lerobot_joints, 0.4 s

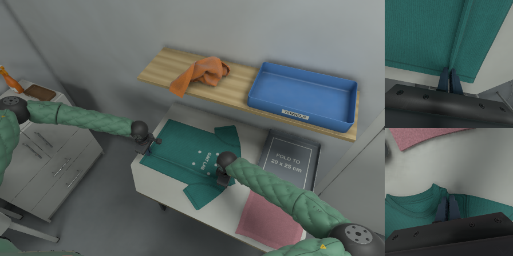R joints 97 63 -124 116 -101 64 -26, 641 -375 15, 0 -1 -100, -99 17 0, 6. L joints 89 31 -113 105 82 -68 -24, 712 55 15, 0 0 -100, -99 16 0, 5. Torso joints 677. Base. Camera 170 -420 1072, 57 22 -79, 27 -96 -7
{"right_j1.pos": 97.0, "right_j2.pos": 63.0, "right_j3.pos": -124.4, "right_j4.pos": 115.8, "right_j5.pos": -100.5, "right_j6.pos": 63.5, "right_j7.pos": -26.0, "right_grip.pos": 5, "left_j1.pos": 88.9, "left_j2.pos": 31.1, "left_j3.pos": -112.8, "left_j4.pos": 104.8, "left_j5.pos": 82.0, "left_j6.pos": -67.6, "left_j7.pos": -23.8, "left_grip.pos": 5, "t1.pos": 677.2, "forward.pos": 0.0, "left.pos": 0.0, "turn_left.pos": 0.0}

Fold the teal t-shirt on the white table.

{"right_j1.pos": 97.0, "right_j2.pos": 62.9, "right_j3.pos": -124.5, "right_j4.pos": 115.8, "right_j5.pos": -100.5, "right_j6.pos": 63.5, "right_j7.pos": -26.0, "right_grip.pos": 0, "left_j1.pos": 88.9, "left_j2.pos": 31.1, "left_j3.pos": -112.8, "left_j4.pos": 104.8, "left_j5.pos": 82.0, "left_j6.pos": -67.6, "left_j7.pos": -23.8, "left_grip.pos": 0, "t1.pos": 677.3, "forward.pos": 0.0, "left.pos": 0.0, "turn_left.pos": 0.0}
